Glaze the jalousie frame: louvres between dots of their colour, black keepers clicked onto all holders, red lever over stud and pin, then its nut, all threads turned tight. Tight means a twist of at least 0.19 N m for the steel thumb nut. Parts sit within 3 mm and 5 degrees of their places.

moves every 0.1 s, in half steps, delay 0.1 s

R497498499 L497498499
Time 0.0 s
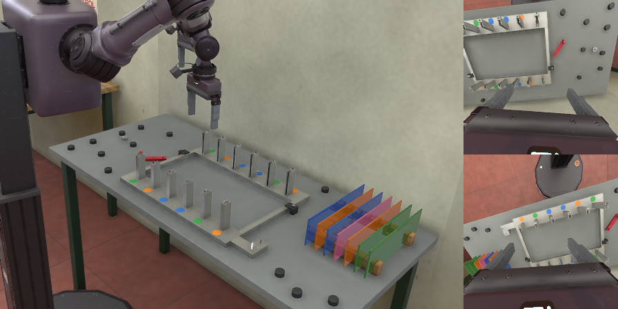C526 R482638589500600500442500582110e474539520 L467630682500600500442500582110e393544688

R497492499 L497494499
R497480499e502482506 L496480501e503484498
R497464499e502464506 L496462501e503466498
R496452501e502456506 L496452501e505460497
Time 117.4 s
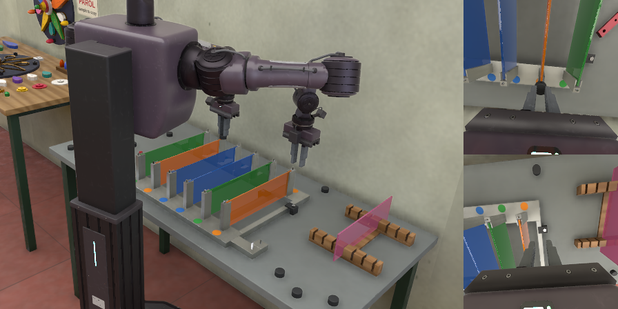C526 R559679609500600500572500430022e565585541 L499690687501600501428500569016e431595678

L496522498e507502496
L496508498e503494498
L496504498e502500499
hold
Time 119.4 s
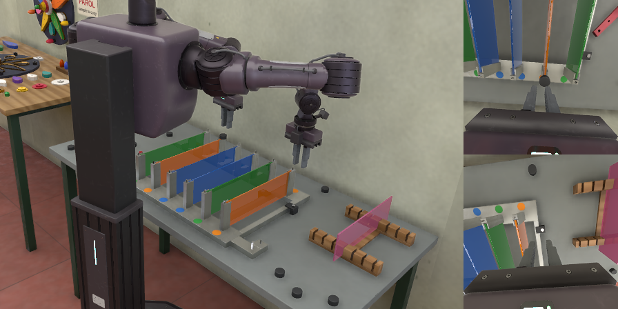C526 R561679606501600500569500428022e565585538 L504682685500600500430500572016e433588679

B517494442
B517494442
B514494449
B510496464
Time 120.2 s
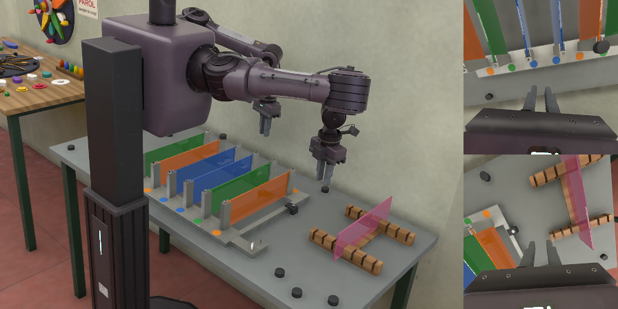C526 R574680582500600500551500414022e562585514 L536682672500600500448500585016e467588682

hold
hold
hold
hold
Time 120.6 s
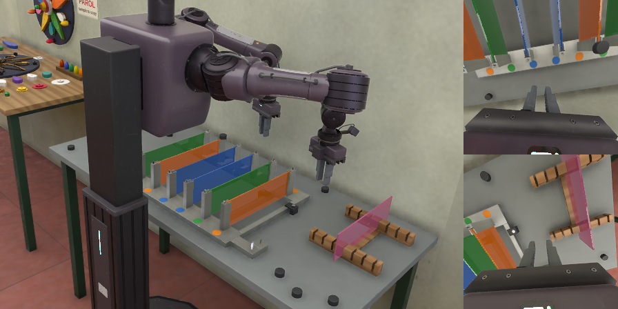C526 R575680582500600500551500414022e562585514 L536682672500600500448500585016e467588682

hold
hold
L482500512500508500529
L464502526500516500500
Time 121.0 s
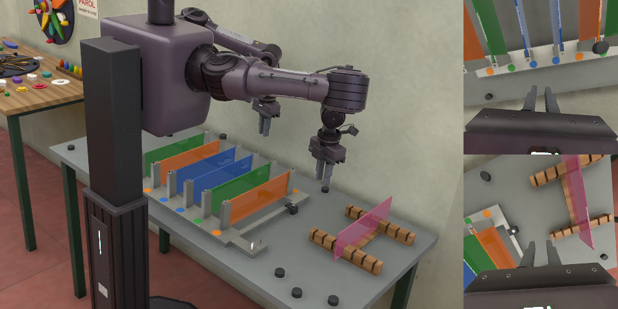C526 R574680582500600500551500414022e562585514 L536682672500600500449500586016e467588682

L445504541500526500500
L432504552500534500500
L425504557500538500500
L425506557500538500500e438480534
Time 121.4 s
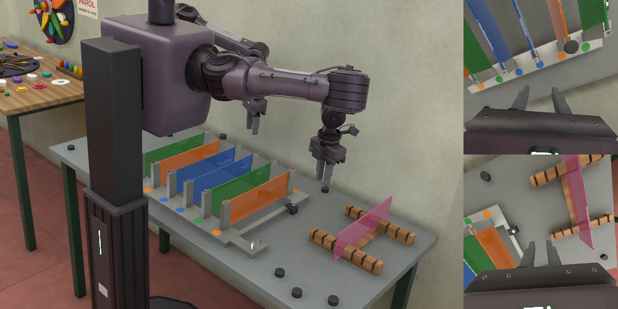C526 R574680583500600500551500414022e562585514 L523683682500600500468500595045e457586690

L425506557500536500500
L427504556500536500500
L427504556500538500500
L425506557500538500500
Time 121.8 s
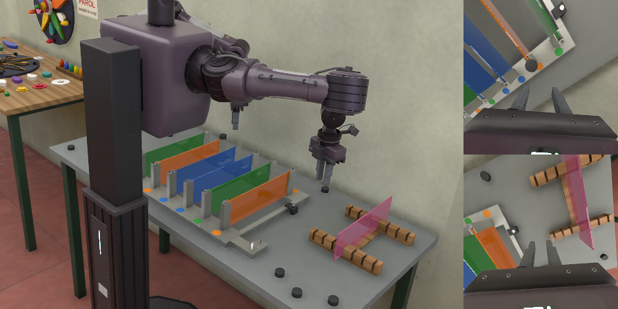C526 R574680582500600500551500414022e562586514 L507685695500600500497500600045e442582697

L426506558500538500500e447486514
L425508557500538500500e447490511
L427510556500536500500e443508511
L427514556500536500500e442516510
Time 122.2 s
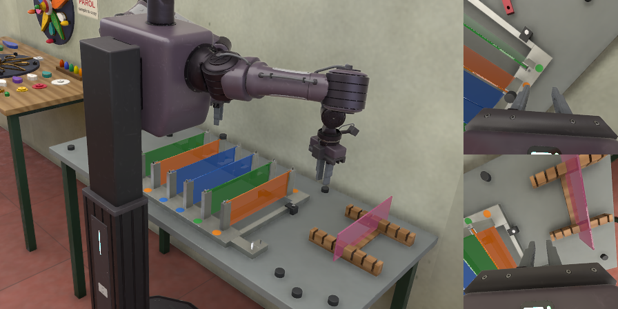C526 R574680582500600500551500414022e562585514 L492687708500600500526500597045e428580701

L428516555500538500500e445522508
L428520555500538500500e450522504
L428524555500538500500e453526502
L430526553500538500500e460522500
